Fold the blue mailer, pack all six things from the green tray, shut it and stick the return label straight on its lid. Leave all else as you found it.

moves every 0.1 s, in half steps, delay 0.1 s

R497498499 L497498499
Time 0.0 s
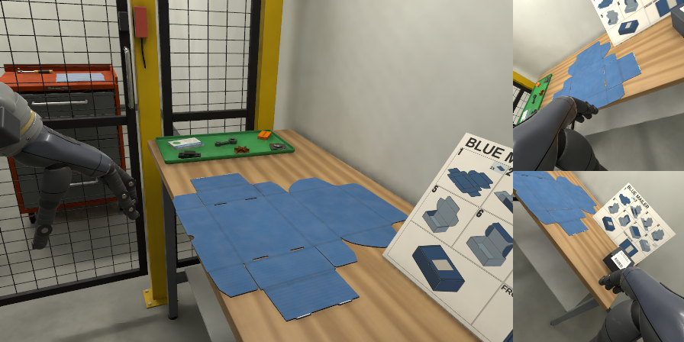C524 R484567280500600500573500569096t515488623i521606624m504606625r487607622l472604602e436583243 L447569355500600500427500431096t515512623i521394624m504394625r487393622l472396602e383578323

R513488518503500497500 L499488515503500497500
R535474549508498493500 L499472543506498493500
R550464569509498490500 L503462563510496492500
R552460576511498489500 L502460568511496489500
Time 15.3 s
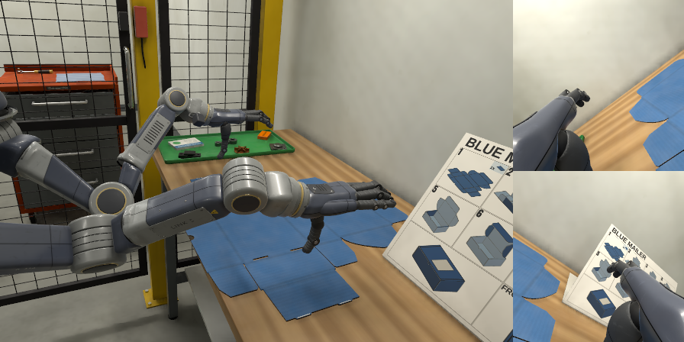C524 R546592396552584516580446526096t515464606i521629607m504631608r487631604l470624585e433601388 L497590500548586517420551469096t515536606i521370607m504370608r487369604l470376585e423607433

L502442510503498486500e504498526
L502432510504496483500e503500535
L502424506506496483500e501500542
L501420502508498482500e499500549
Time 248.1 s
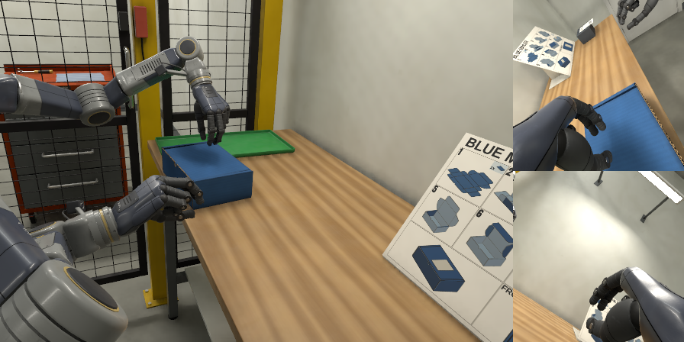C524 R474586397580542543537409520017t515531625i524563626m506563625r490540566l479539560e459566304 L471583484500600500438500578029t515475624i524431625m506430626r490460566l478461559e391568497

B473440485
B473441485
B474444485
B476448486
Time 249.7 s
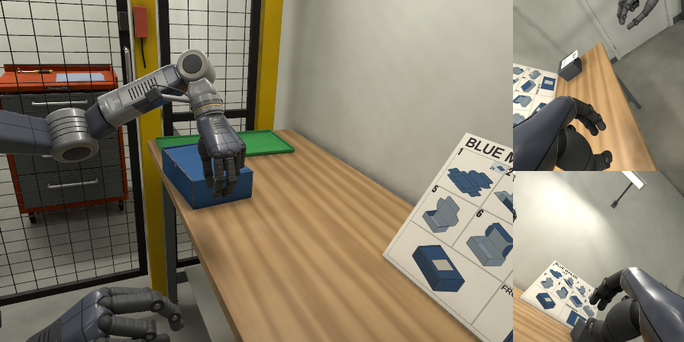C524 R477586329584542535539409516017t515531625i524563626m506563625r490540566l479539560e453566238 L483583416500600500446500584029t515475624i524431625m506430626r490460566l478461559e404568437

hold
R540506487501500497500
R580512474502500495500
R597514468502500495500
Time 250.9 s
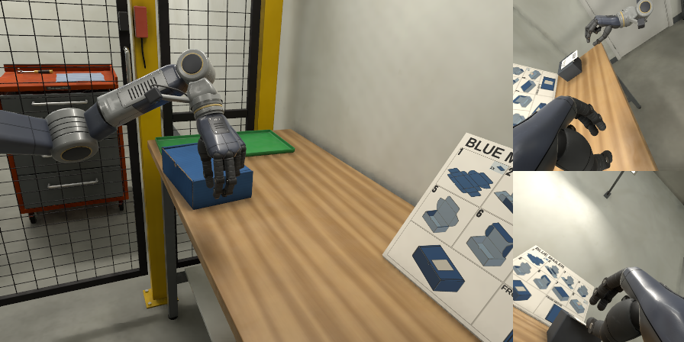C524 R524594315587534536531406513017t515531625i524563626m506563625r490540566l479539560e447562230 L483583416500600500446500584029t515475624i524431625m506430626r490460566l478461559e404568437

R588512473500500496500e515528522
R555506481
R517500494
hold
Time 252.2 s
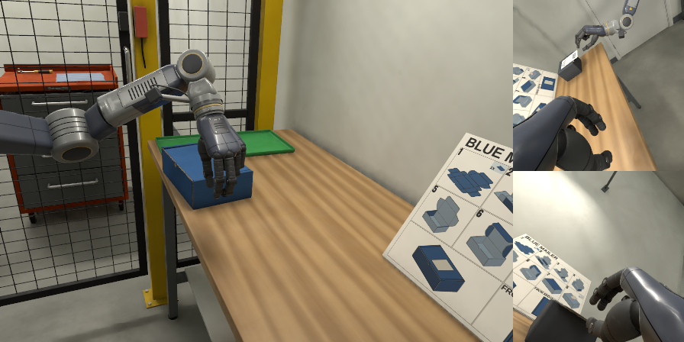C524 R542596310588531537529405512017t515531625i524563626m506563625r490540566l479539560e449567234 L483583416500600500446500584029t515475624i524431625m506430626r490460566l478461559e404568437

R547516516
R546514519
R531504514t500505500i500495500m500496500
R514500508t500506500i500494500m500495500
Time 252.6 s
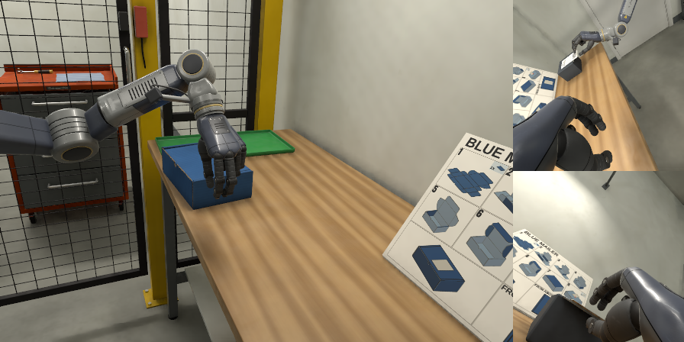C524 R551599313588530536528405512017t515531625i524563626m506563625r490540566l479539560e454570240 L483584416500600500446500584029t515475624i524431625m506430626r490460566l478461559e404568437

R503498503t500506500i500494500m500495500
R501498502t501503499i500498499m500498499
Rt501510497i499495498m500495498r500500498l500500498
Rt500501500i500499500m500498500r499500500l500499500
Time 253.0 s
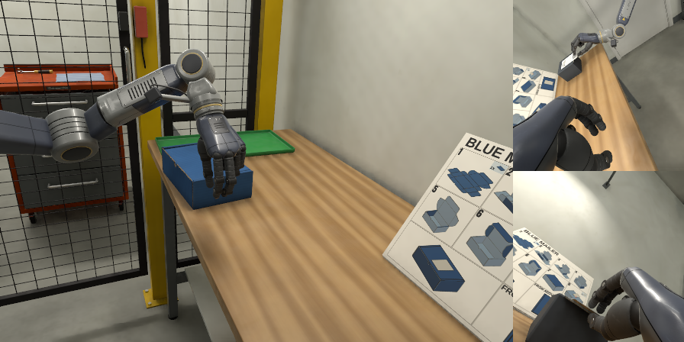C524 R552599314588530536528405511004t515538624i524557625m506557625r490540566l479539560e455570242 L483583415500600500446500584029t515475624i524431625m506430626r490460566l478461559e404568437

Rr499500500l500500501
Rt500501500i500499500m500499500l500500501
R496496500t501509496i499496498m500496498r500500497l501501498
R485486495t502517493i498493497m499493496
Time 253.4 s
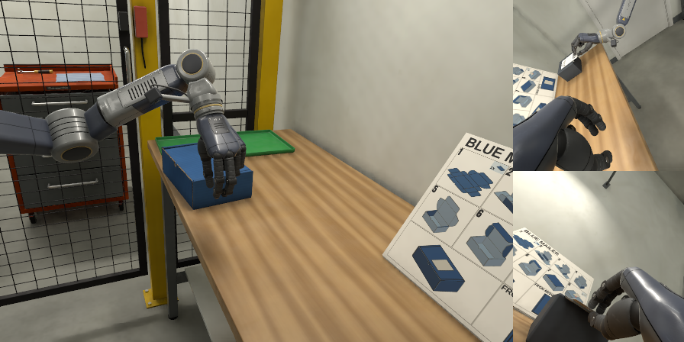C524 R552599314588530536528405511000t515540624i524555625m506555625r489540566l478539560e455570242 L483583416500600500446500584029t515475624i524431625m506430626r490460566l478461559e404568437

R472472489t502517493i498493497m499493496l501500497
R465460487499500503500t502516493i498491497m499492496r500500497l501500497e484470470
R475454490498500507500t502514494m500492496
R483456494497500510500r500500497l500500498
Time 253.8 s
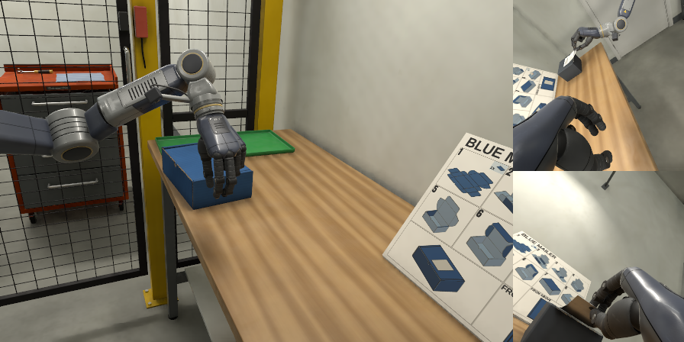C524 R547593312588532536530405512000t515544622i523555625m506554624r490540562l479539556e453566237 L483583415500600500446500584029t515475624i524431625m506430626r490460566l478461559e404568437

R488454496495500508500i499491496r500501497l500500498
R496442500495500510500t501514494l500500498
R503432503496500512500r500501497l500501498e498440488
R508426503496500512500e506428498
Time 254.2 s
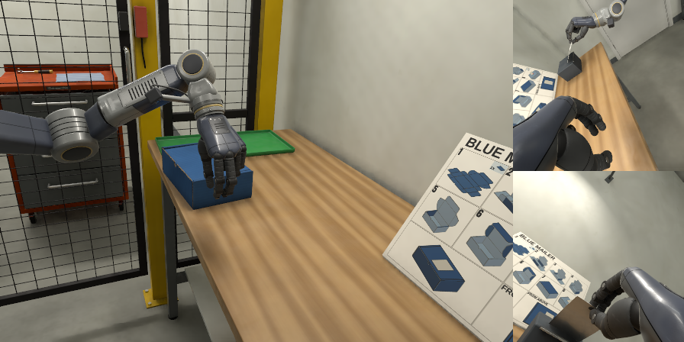C524 R546582311585540534537408515000t516544622i523554624m507554624r490541559l479540553e450558232 L483584416500600500446500584029t515475624i524431625m506430626r490460566l478461559e404568437

R507430506495500510500
R502458506496500506500r500501499l500501499
R499484503
hold
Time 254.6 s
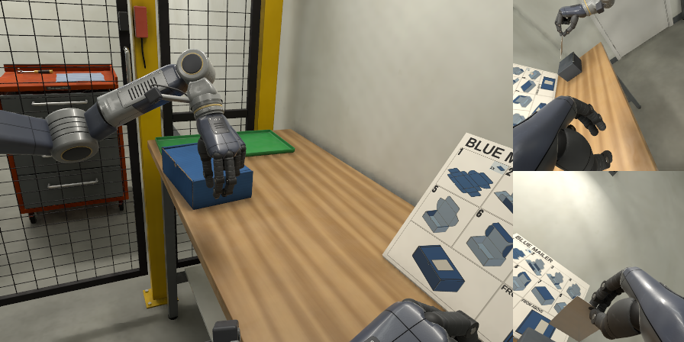C524 R547571312582546533543411518000t516544622i523554624m507554624r490541557l478541552e450545231 L483583416500600500446500584029t515475624i524431625m506430626r490460566l478461559e404568437

Rm499492496r500501499l500501499
hold
hold
hold
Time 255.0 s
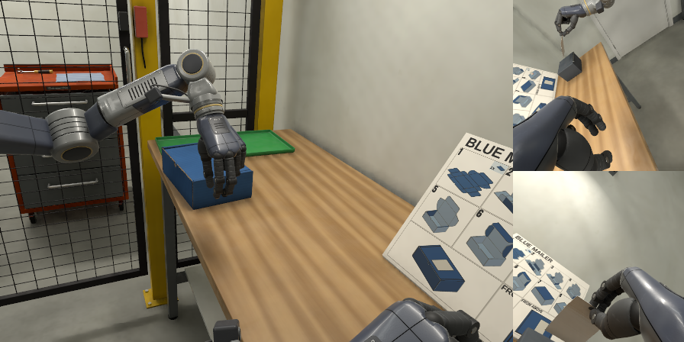C524 R547571312582546533543411517000t516543622i523554624m506554624r490542556l478542551e450544232 L483583416500600500446500584029t515475624i524431625m506430626r490460566l478461559e404568437

R496498500
hold
hold
hold
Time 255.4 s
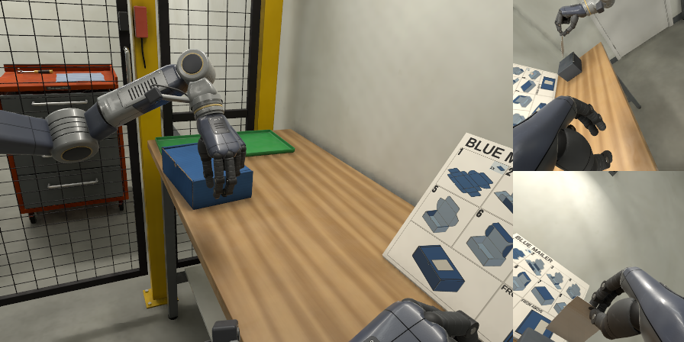C524 R547571312582546533543411517000t516543622i523554624m506554624r490542556l478542551e450544231 L483583416500600500446500584029t515475624i524431625m506430626r490460566l478461559e404568437

B501503500
B504511500
B509522500
B514534500
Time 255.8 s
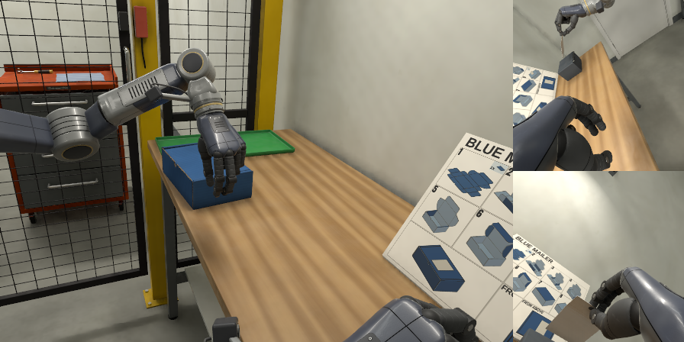C524 R547571314582546533543411517000t516543622i523554624m506554624r490542556l478542551e450544233 L483583418500600500446500584029t515475624i524431625m506430626r490460566l478461559e404568439

B518543500
B521551500
B522556501
B523559501
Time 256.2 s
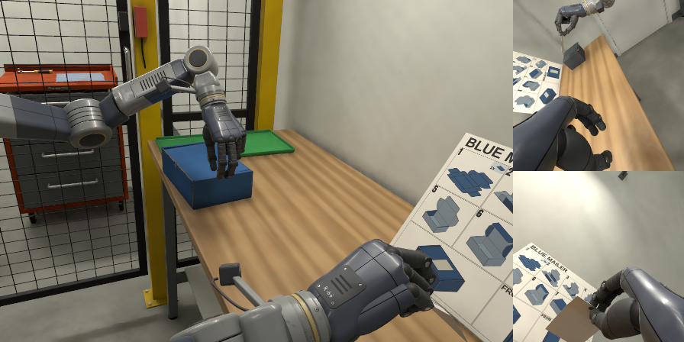C524 R547571337582546533543411518000t516543622i523554624m506554624r490542556l478542551e450544253 L482584441500600500445500584029t515475624i524431625m506430626r490460566l478461559e404568458

B524558500
B523556500
R499500498 B521551500
B518544500
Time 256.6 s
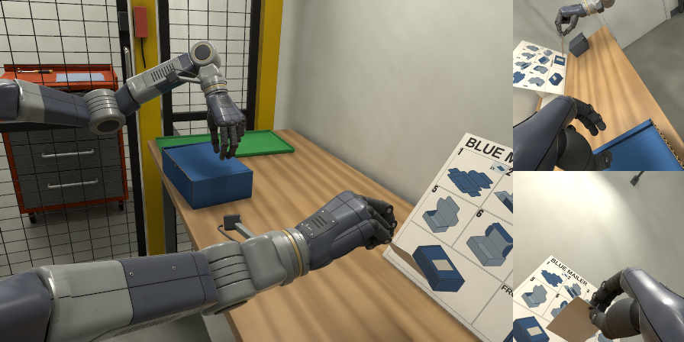C524 R546571367582546533543411518000t516543622i523554624m506554624r490542556l478542551e448544286 L481584471500600500445500584029t515475624i524431625m506430626r490460566l478461559e403568491

B514536501
B510525501
B505513500
hold
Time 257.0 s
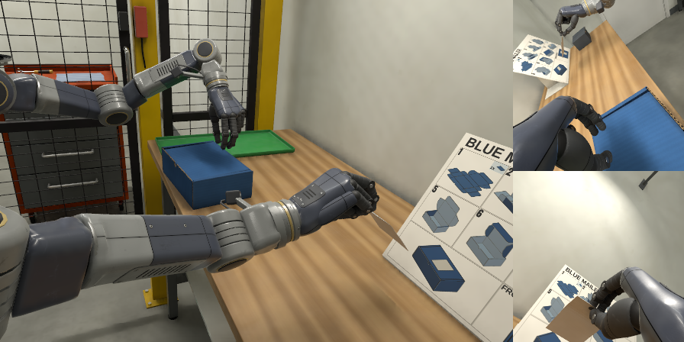C524 R545571380582546533543411518000t516543622i523554624m506554624r490542556l478542551e448544298 L480584484500600499445501584029t515475624i524431625m506430626r490460566l478461559e402568503

hold
hold
hold
hold
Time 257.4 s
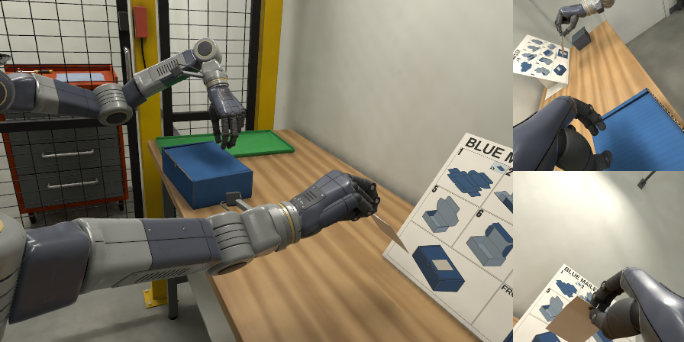C524 R545571378582546533543411517000t516543622i523554624m506554624r490542556l478542551e448544298 L481583482500600500445500584029t515475624i524431625m506430626r490460566l478461559e402568504

Rr500501500
Rt500513495
hold
hold
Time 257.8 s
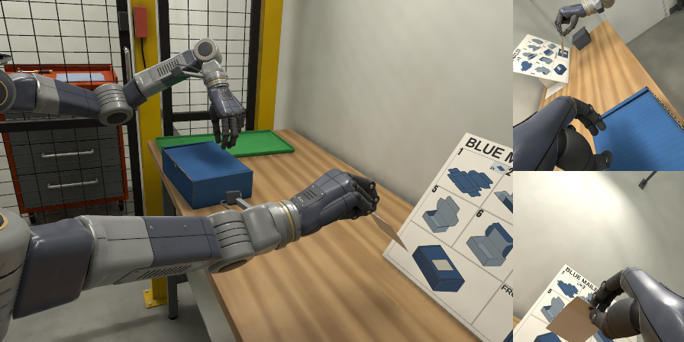C524 R545571379582546533543411518000t515543623i523554624m506554624r490543556l478542551e448544299 L481583483500600500445500584029t515475624i524431625m506430626r490460566l478461559e402568504

hold
R469498537500498500500 L480500538500496500500
R442498573e524492525 L462498574500492500500
R429498589498498501500e532488535 L455498590500490500500
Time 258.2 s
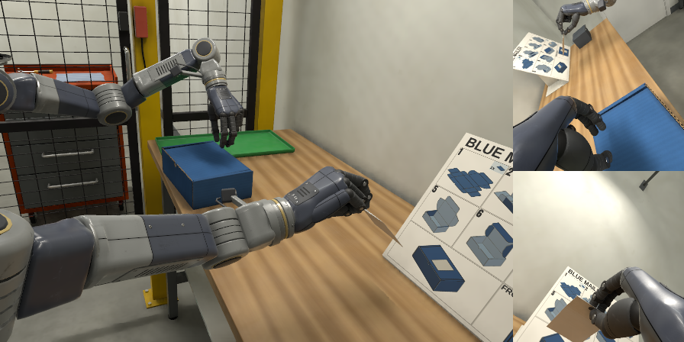C524 R541572384582546534543411518000t515543623i523554624m506554624r490543556l478542551e448545299 L478583488500600500443500582029t515475624i524431625m506430626r490460566l478461559e401569505

R429498589499496503500e534494539 L455498590500490500500
R432500586499496503500e535502542 L458500587500490500500
R433500583e540502549 L461498579500490500500
R433498583498498501500e542508559 L475498548
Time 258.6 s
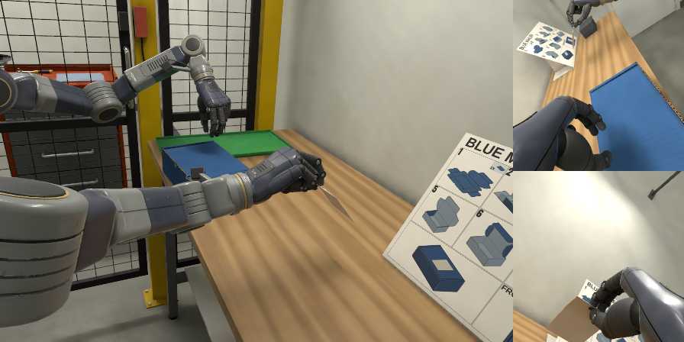C524 R526572403580548535544412520000t515543623i523554624m506554624r490543556l478542551e455543307 L469584507500600500437500578029t515475624i524431625m506430626r490460566l478461559e392569511

R434498585499496503500e540510560 L489498517
R433502583e540516571
R433500583501496502500e537518576
R433498583e534524583
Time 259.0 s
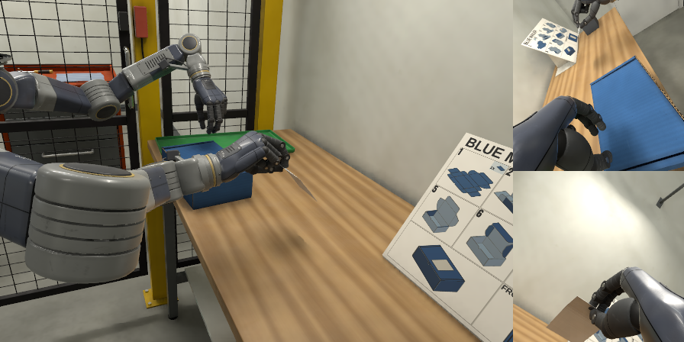C524 R512572422579549537544413521000t515543623i523554624m506554624r490543556l478542551e464545320 L467583512500600500436500577029t515475624i524431625m506430626r490460566l478461559e390568513

R431498584498496501500e530520589
R431500584e524518598
R433498583499496503500e516522599
R433500583e509518603
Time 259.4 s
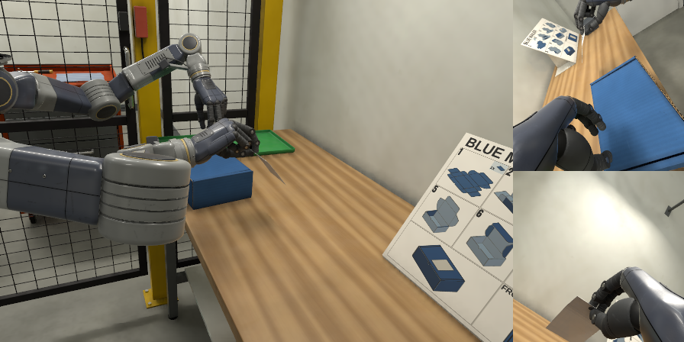C524 R497572441577550538545414523000t515543623i523554624m506554624r490543556l478542551e470549340 L467583512500600500436500577029t515475624i524431625m506430626r490460566l478461559e390568513

R433500583501496502500e501518604
R433498583e494516603
R433498583500496500500e485518602
R433500583498496501500e478512600
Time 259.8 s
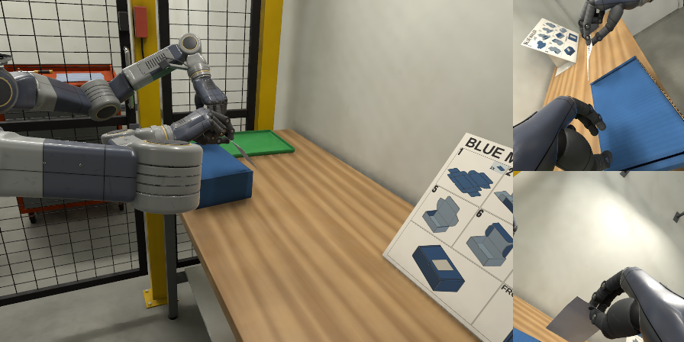C524 R483572459576551540545414524000t515543623i523554624m506554624r490543556l478542551e471553362 L467583512500600500436500577029t515475624i524431625m506430626r490460566l478461559e390568513

R432498581499496503500e470512597
R432498581e464512593
R438500575501496502500e461510583
R461498545e475504548
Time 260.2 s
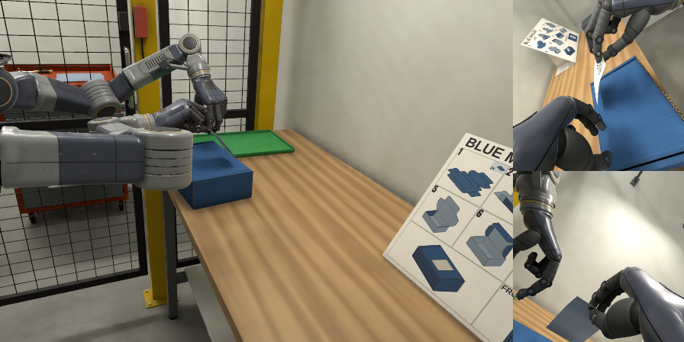C524 R468572478574553541546415526000t515543623i523554624m506554624r490543556l478542551e464556384 L467583512500600500436500577029t515475624i524431625m506430626r490460566l478461559e390568513

hold
R500498496
hold
hold
